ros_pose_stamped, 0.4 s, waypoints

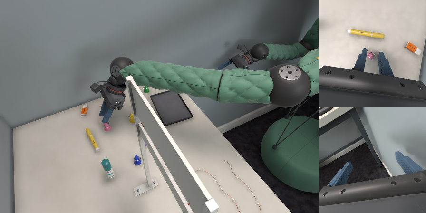R 638 58 740, 78 41 -48, 41 -91 -12, 110. L 1078 599 876, 38 37 -84, 68 -74 -2, 29. Camera 690 1091 1506, 22 -67 -71, -97 -25 -5
right_pose: {position: {x: 0.6383, y: 0.0576, z: 0.7396}, orientation: {x: -0.847, y: -0.150, z: -0.485, w: 0.156}}
right_gripper: {position: 0.1100}
left_pose: {position: {x: 1.0783, y: 0.5990, z: 0.8757}, orientation: {x: -0.896, y: -0.347, z: -0.256, w: 0.110}}
left_gripper: {position: 0.0291}

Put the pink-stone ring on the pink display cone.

right_pose: {position: {x: 0.6381, y: 0.0575, z: 0.7397}, orientation: {x: -0.847, y: -0.150, z: -0.486, w: 0.156}}
left_pose: {position: {x: 1.0204, y: 0.5834, z: 0.9557}, orientation: {x: -0.929, y: -0.240, z: -0.271, w: 0.074}}
